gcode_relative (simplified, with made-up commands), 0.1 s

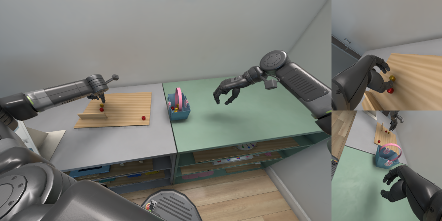R 570 -72 141, 0 0 -100, -2 100 0, 22, tips 15 28 125, 24 65 125, 6 65 125, -10 40 66, -21 39 60. L 422 597 73, 8 19 -98, -26 -94 -20, 30, tips 14 -25 124, 23 -69 125, 6 -69 125, -10 -40 66, -21 -39 60. Base. Head 22 44. Camera 94 33 510, 63 27 -73, 37 -93 -2

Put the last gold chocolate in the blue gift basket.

T1 G91 G1 X0.4 Y0.4 Z-0.2 A0.0 B0.0 C0.0 S21.9
T2 G91 G1 X-0.6 Y2.0 Z-0.8 A-0.2 B0.1 C0.4 S29.5
